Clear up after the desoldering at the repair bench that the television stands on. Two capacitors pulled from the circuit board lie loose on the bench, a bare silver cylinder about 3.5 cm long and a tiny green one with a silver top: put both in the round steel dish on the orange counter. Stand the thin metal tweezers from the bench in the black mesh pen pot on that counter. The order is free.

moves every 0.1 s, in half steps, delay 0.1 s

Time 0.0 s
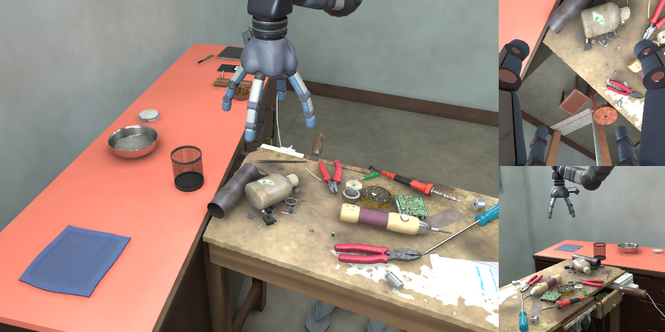C536 R507590414500600500592500461150t500414647i586500647m500586647r414500647e546547465

hold
R503500500497500503500t500504500i496500500m500496500r504500500
R506502500491500508500t500507500i493500500m500493500r507500500
R523508499486500509500t500510500i490500500m500490500r510500500
R545514494488500507500t500510500i490500500m500490500r510500500
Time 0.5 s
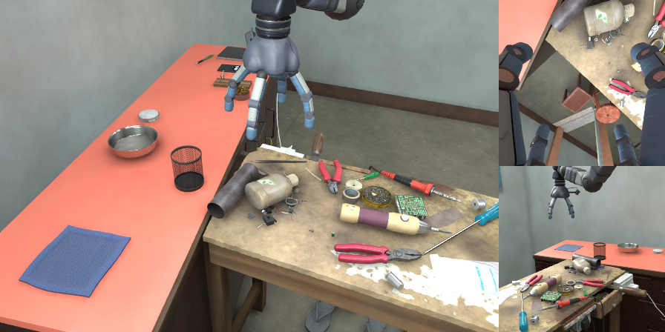C536 R509591414496600494592502461141t500421647i578500647m500578647r422500647e549552468

R566522489493500504500t500509500i490500500m500490500r510500500
R584528485496500501500t500507500i490500500m500490500r510500500
R595532483499500498500t500505500i489500500m500489500r511500500
R598532483502500496500t500505500i489500500m500489500r511500500
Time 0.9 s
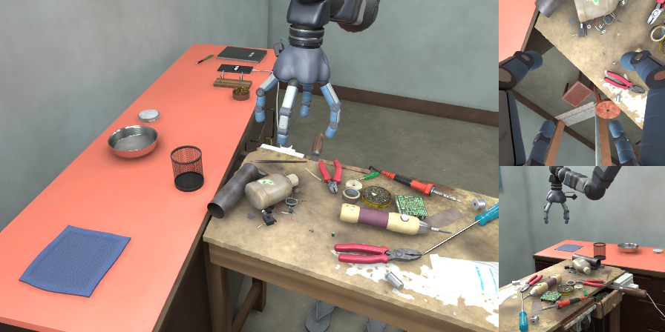C536 R526596411494599491592502461118t500432647i566500647m500566647r434500647e560559471

R594530484503500495500t500506500i489500500m500489500r511500500
R588528486505500493500t500507500i489500500m500489500r511500500
R573524488t500508500i489500500m500489500r511500500
R552518490503500497500t500508500i489500500m500489500r511500500
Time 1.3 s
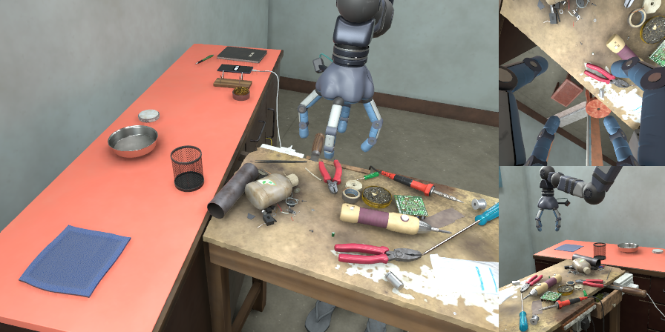C536 R544602408497600493592500461097t500440647i553500647m500553647r447500647e568561471

R530512496t500509500i488500500m500488500r512500500
Rt500509500i488500500m500488500r512500500
Rt500509500i488500500m500488500r512500500
Rt500509499i488500499m500488499r512500499
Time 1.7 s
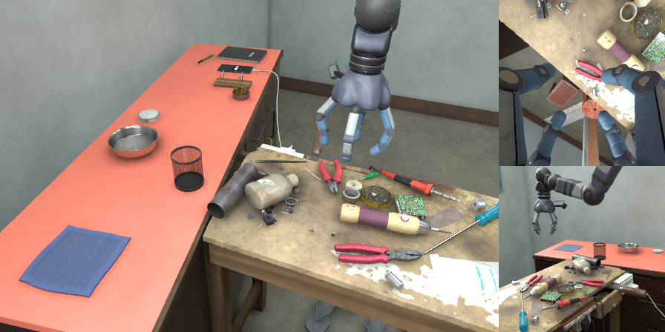C536 R548604407498600494592500461072t500451647i539500647m500539647r461500647e570562471

Rt500510500i488500500m500488500r512500500
R500500500t500511500i488500500m500488500r512500500
R500506500t500511500i488500500m500488500r512500500e499506498
R500518500t500511500i494500500m500494500r506500500e499518498
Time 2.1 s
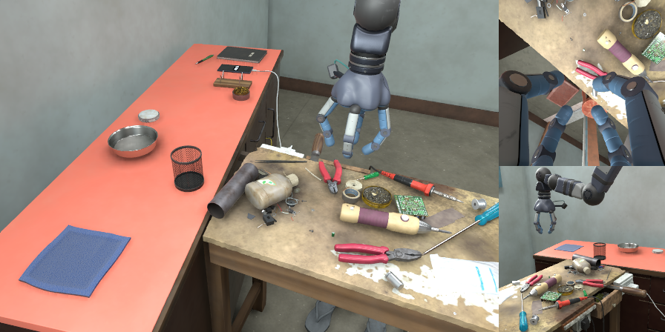C536 R548604407498600494592500461046t500464647i526500647m500526647r474500647e570562471

R500530500t500511500i494500500m500494500r506500500e499530498
R500538500t500511500i496500500m500496500r504500500e500538500
R500548500t500511500e501542502
R500552500t500503498i493500497m500493497r507500497e501544502
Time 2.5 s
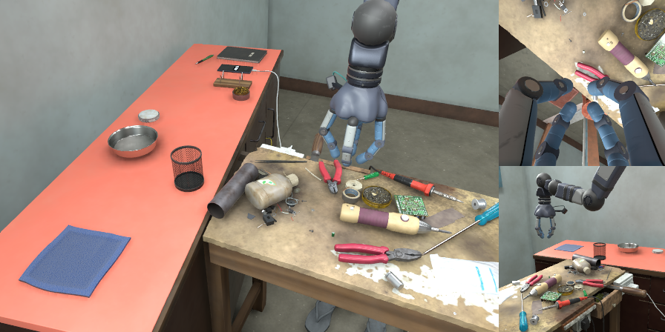C536 R548612407498600494592500461026t500477647i520500647m500520647r480500647e570570471

R500550500t500501500i499500500m500499500r501500500e501544502
R500544500t500502500e500542500
R500538500t500504500i497500499m500497499r503500499e500540500
R500538500t500506497i492500496m500492496r508500496e500540500
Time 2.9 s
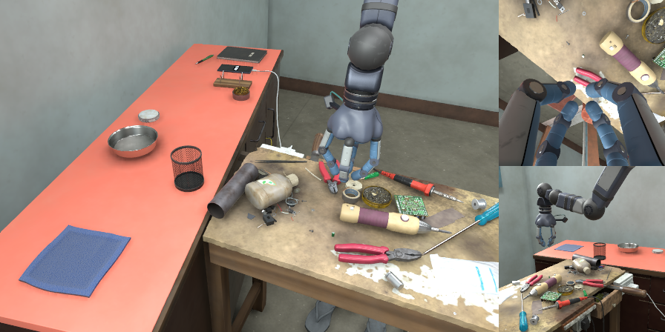C536 R548622407498600494592500461021t500481646i518500647m500518647r482500647e570579472

R500538500t500501500i501500500m500501500r499500500e499540498
R500540500e500542500
R500542500e500542500
R500542500e500542500
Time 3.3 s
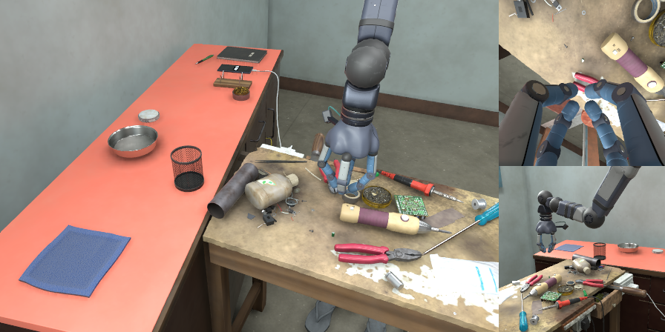C536 R548631407498600494592500461020t500482646i518500646m500518646r482500646e570587472

R500542500e500542500
R500540500e499542498
R500542500e500542500
R500540500e500540500
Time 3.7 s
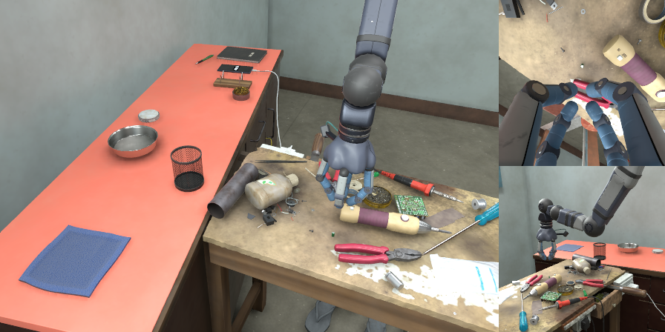C536 R548640407498600494592500461021t500481646i518500646m500518646r482500646e570597472

R500538500e500540500
R500536500e499540498
R500532500e500540497
R500522500e499532496
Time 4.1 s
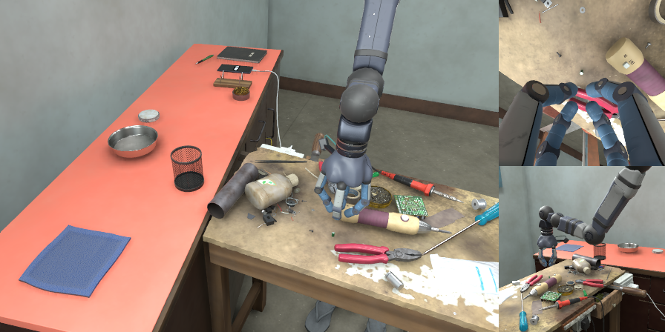C536 R548647407498600494592500461021t500481646i518500646m500518646r482500646e570603471

R500510500
hold
hold
hold
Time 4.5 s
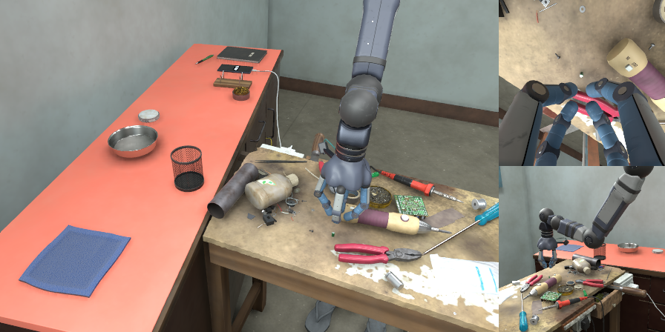C536 R548649407498600494592500461021t500481646i518500646m500518646r482500646e570607471

hold
R497520500504500499500
R496540501506500498500
R494554500507500496500
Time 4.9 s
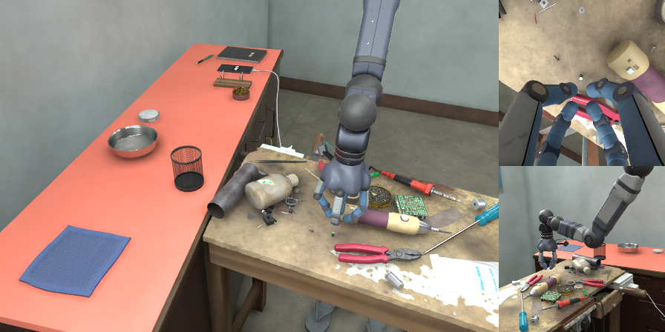C536 R548652407498600496592500461021t500481646i518500646m500518646r482500646e570607471

R496562501506500498500
R497552500504500499500
R500538500
R500518500
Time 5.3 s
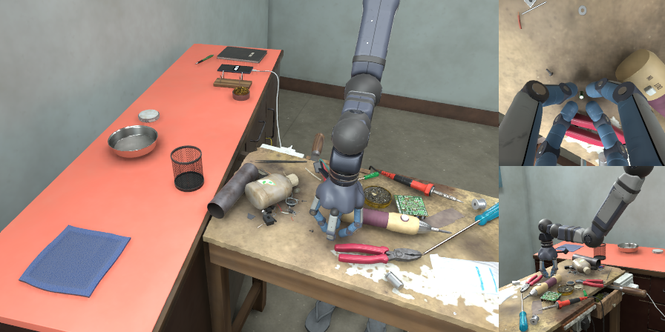C536 R547664407500600500592500461021t500481646i518500646m500518646r482500646e569606470

R500506500
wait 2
Rt500503500i497500500m500497500r503500500
Rt500504500i496500500m500496500r504500500
Rt500504500i496500500m500496500r504500500
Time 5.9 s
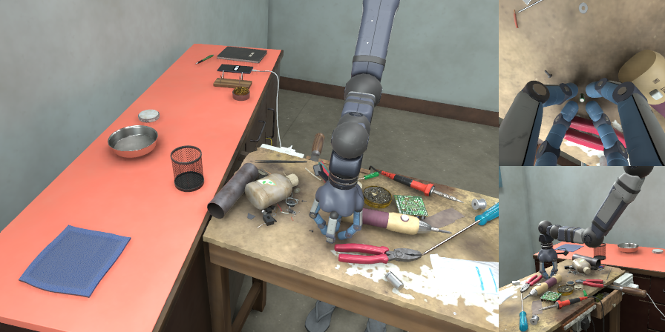C536 R547664407500600500592500461016t500484646i517500646m500516646r484500646e569606470

Rt500504500i496500500m500496500r504500500
Rt500504500i496500500m500496500r504500500
Rt500504500i496500500m500496500r504500500
Rt500504500i496500500m500496500r504500500
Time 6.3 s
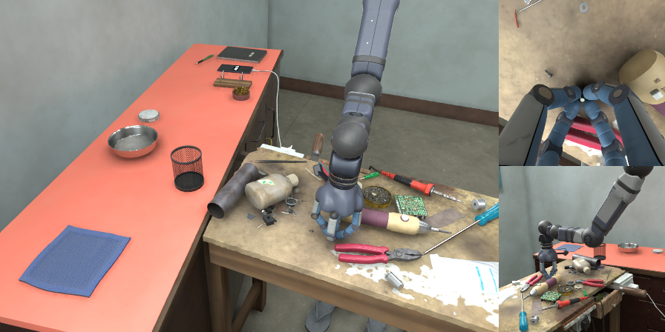C536 R547664407500600500592500461007t500489646i512500646m500512646r488500646e569606470

Rt500504500i496500500m500496500r504500500
Rt500504500i495500500m500495500r505500500
Rt500499500i499500500m499500500r505500500
Rt500503498i496500497m500496497r504500497
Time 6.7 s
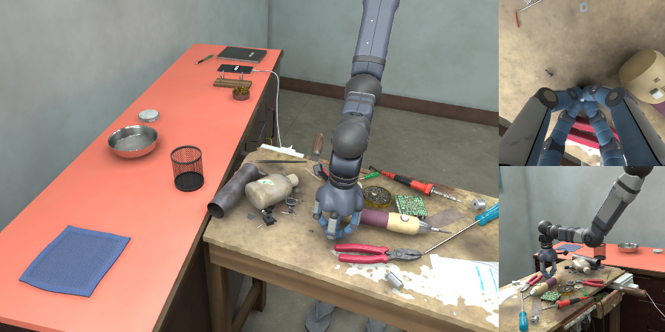C536 R547664407500600500592500461004t500490647i510500647m500510647r491500648e569606470

Rt500506496i491500495m500491495r508500495
R501498504r507500495
R503480503i492500496m500492496
R498454501498500501500
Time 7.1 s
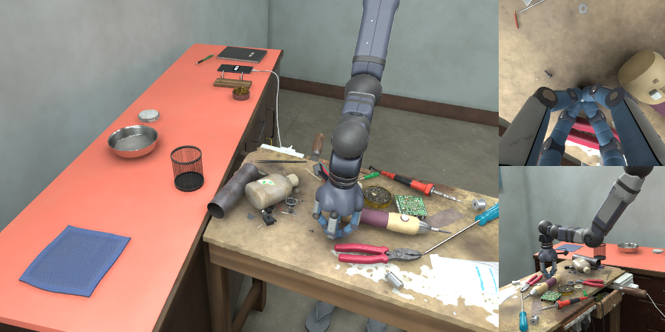C536 R547662408500600500592500461002t500491646i510500646m500509646r492500646e569606470

R496428501496500501500
R489422509488504505500
R480434517478506508500
R478454521478508508500
